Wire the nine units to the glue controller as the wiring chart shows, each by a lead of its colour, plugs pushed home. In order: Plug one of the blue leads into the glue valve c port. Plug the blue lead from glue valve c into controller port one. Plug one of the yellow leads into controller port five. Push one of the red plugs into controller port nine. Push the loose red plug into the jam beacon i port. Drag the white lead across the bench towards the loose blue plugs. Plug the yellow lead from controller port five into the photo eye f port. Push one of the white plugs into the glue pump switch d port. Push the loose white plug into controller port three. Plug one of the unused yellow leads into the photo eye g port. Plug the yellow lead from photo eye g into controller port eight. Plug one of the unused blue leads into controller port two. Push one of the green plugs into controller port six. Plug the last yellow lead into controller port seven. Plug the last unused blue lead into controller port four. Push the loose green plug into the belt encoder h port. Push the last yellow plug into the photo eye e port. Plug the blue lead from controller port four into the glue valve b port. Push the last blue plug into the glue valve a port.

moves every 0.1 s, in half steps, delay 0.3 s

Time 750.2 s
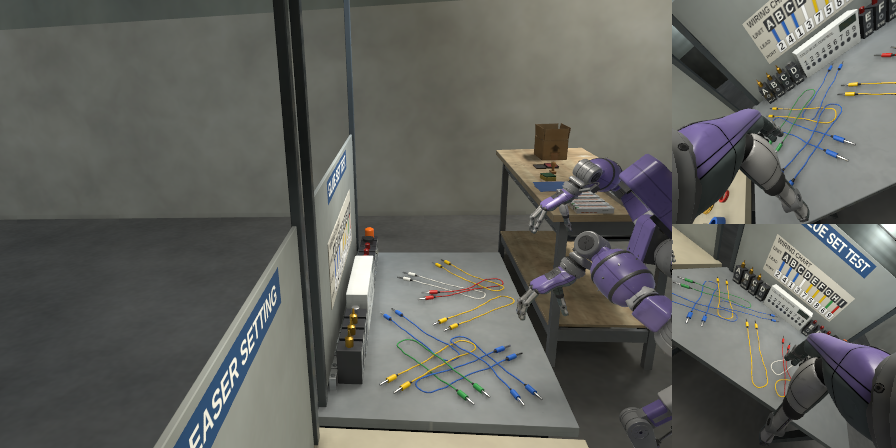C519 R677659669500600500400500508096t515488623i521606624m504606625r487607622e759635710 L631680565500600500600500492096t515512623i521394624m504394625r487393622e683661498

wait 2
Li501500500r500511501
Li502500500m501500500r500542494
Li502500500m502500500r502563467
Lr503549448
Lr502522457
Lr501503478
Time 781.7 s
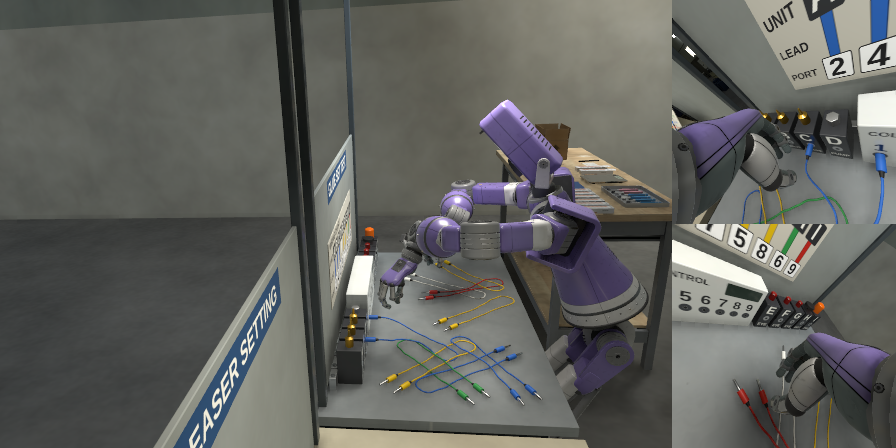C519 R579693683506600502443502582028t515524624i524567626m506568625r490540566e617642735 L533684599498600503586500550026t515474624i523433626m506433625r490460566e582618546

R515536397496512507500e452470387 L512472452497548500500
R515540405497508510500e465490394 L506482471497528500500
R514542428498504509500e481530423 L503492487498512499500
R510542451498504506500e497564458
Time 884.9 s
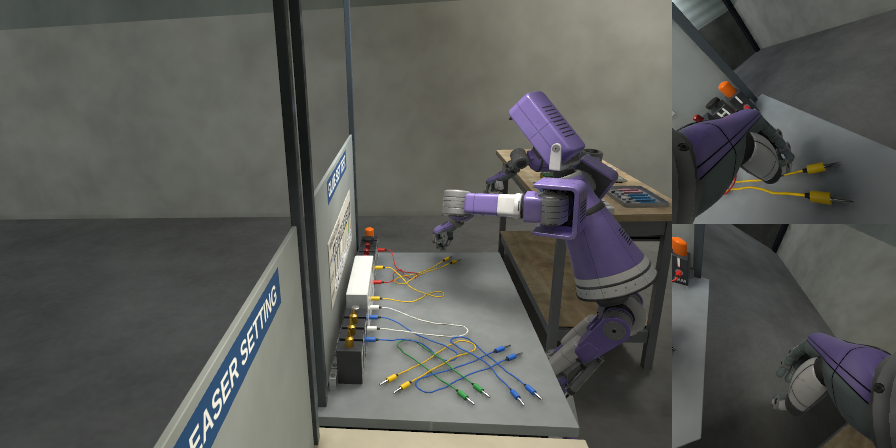C519 R669673813500600500433500574026t515526624i524567625m506567625r490540566e761629790 L603709766503600504588499453000t516456621i523448624m506448623r490459557e598636686

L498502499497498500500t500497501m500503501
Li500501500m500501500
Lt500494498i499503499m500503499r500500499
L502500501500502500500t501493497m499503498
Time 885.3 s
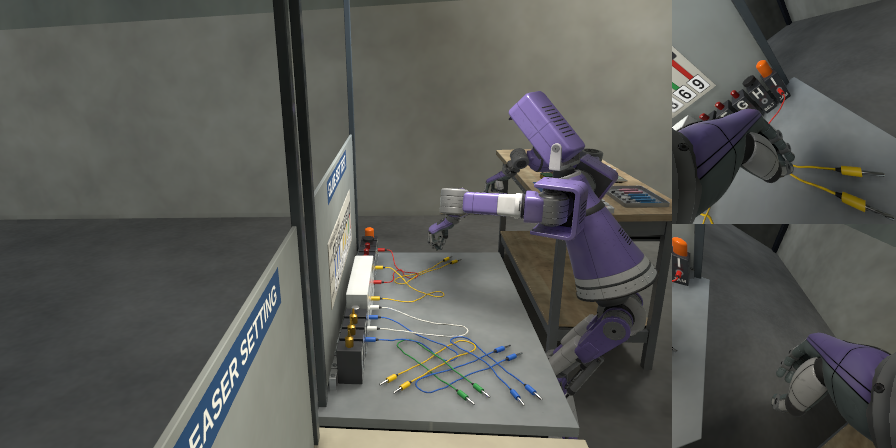C519 R669672813500600500433500574026t515526624i524567625m506567625r490540566e761629790 L597705756505600504597496477000t515461624i524448625m507447625r490460566e595633680

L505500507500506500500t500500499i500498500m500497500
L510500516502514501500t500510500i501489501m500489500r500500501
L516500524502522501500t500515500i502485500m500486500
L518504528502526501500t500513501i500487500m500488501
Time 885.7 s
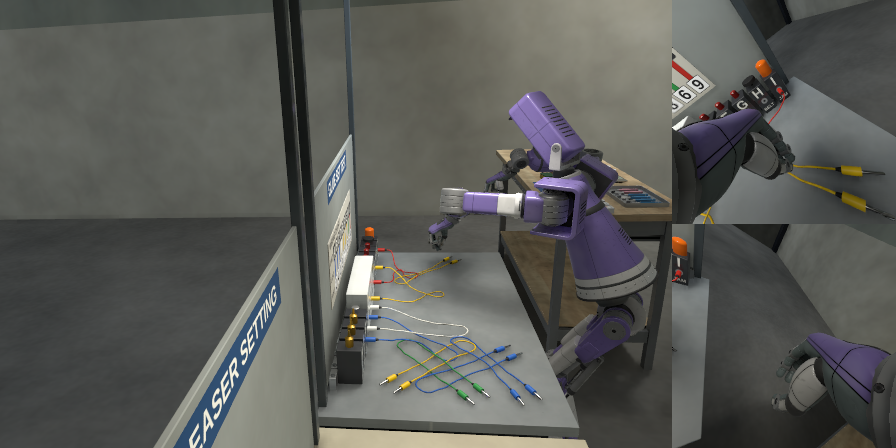C519 R669673813500600500433500574026t515526624i524567625m506567625r490540566e761629790 L597705756505600503597496477000t515458624i523449625m506449625r490460565e595633681

L519516530502528501500m500493500
L521530531502528501500
L520542533503528503500t500501500m500499500
L519550530503528503500e513524519
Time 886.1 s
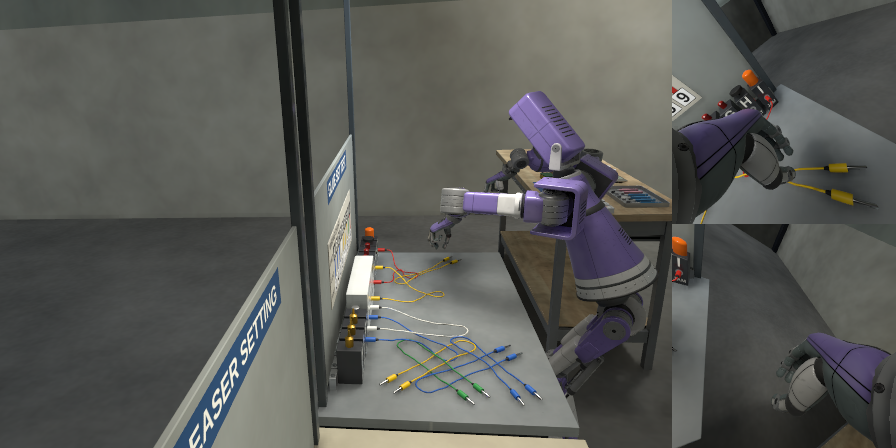C519 R669673813500600500433500574026t515526624i524567625m506567625r490540566e761629790 L600705761504600503593497463020t515471624i525436626m506435625r490460566e596634682

L519554530502526501500
L516552524502524501500
L511542515502516501500
L505532507t500496500i500505500m500504500
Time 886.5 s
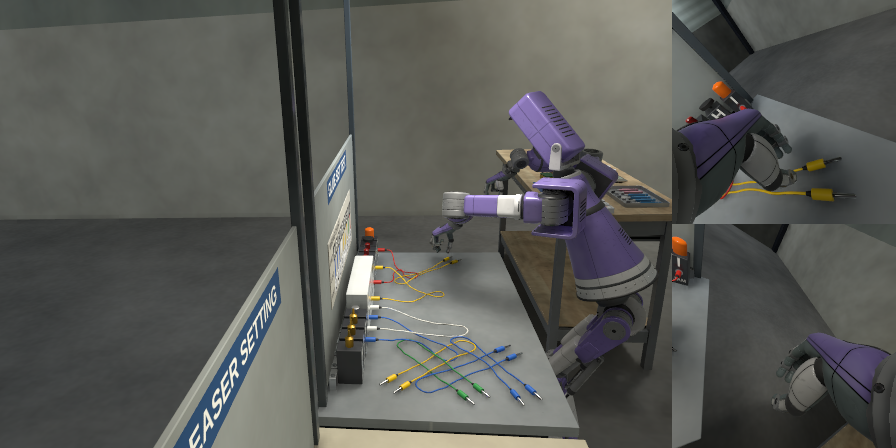C519 R669672813500600500433500574026t515526624i524567625m506567625r490540566e761629790 L604714768504600503583499444025t515473624i524433626m506432625r490460566e598639685

L502522504503502500500t500495500i500506500m500505500
L500514503t500495500i500506500m500505500
L500508500500500500500t500495500i500507500m500505500
Lt500496500i500507500m500505500
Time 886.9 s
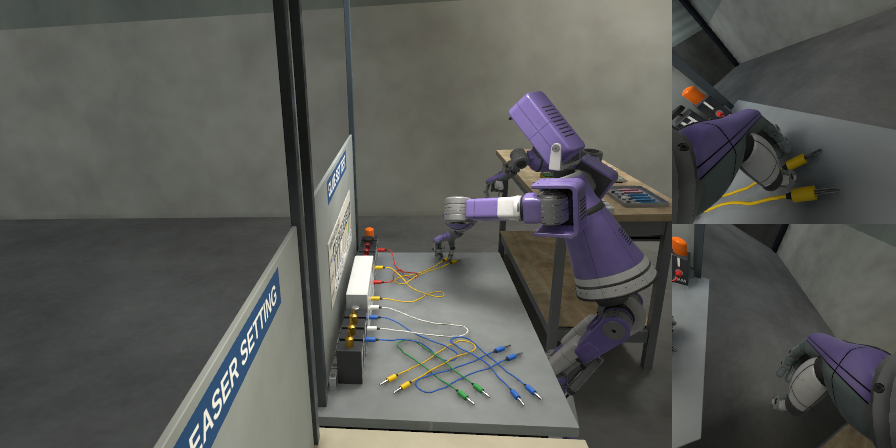C519 R669673813500600500433500574026t515526624i524567625m506567625r490540566e761629790 L607723772503600503575500434024t515473624i524434626m506433625r490460566e601644688

L501504498t500498500m500505500
Lt500501500i499501499m500505500
Lm500506500
Lt501493498i499506498m500501499
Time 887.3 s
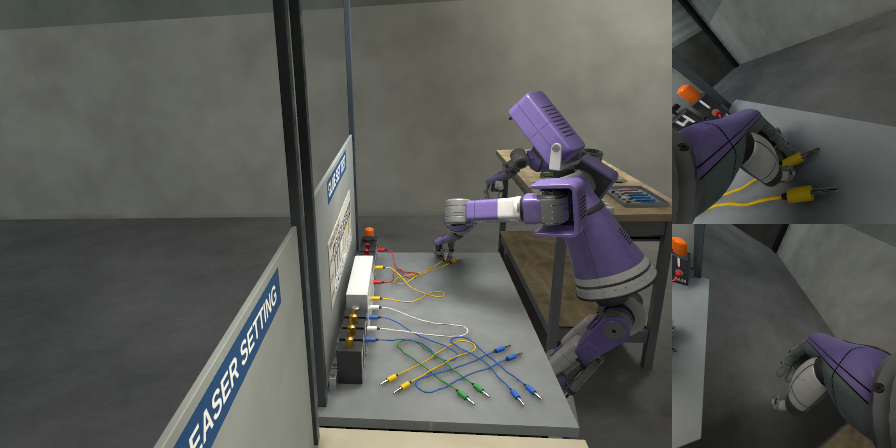C519 R669672813500600500433500574026t515526624i524567625m506567625r490540566e761629790 L607725772503600504575500434011t515467625i524441626m506440625r490460566e601646688

Lt501486496i499509498m500502498r500500497
Lt502481494i499510497m499504497
Li498510497r500500497
Lt502484495m500506497r500500497
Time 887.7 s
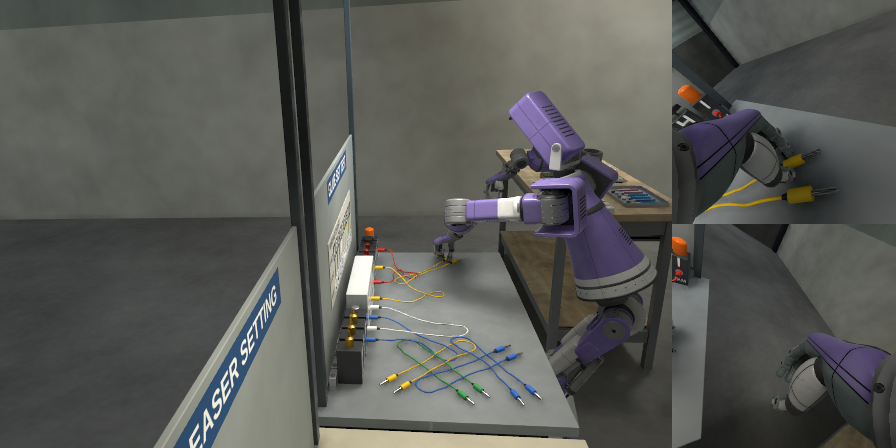C519 R669673813500600500433500574026t515526624i524567625m506567625r490540566e761629790 L606725772503600504575500434010t515469625i524443626m506444626r490460566e601646688

L500500500r500500497
L498490499r500500497
L498472499e494478498
L500446500r500499497e491460498
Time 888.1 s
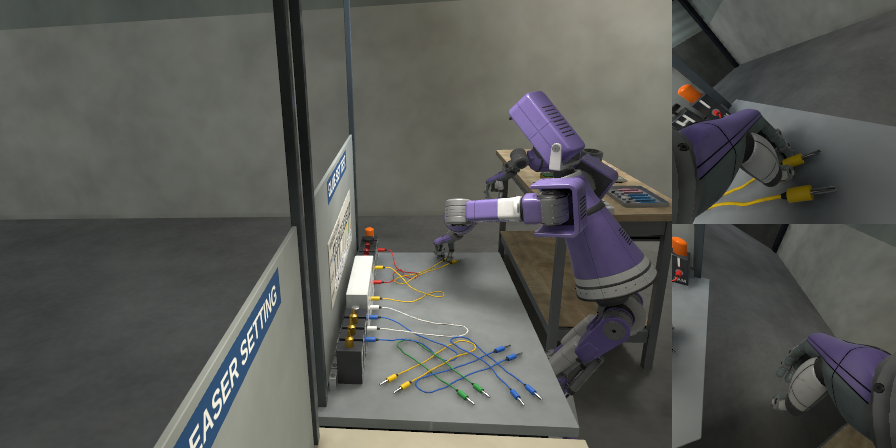C519 R669673813500600500433500574026t515526624i524567625m506567625r490540566e761629790 L607725772503600504575500434008t514467624i524444626m506443625r490460562e601646688

L497430495500496500500e488454492
L488432480498484499500e486458485
L474440462497470497500r500499498e484462479
L458460438495452496500e480474467
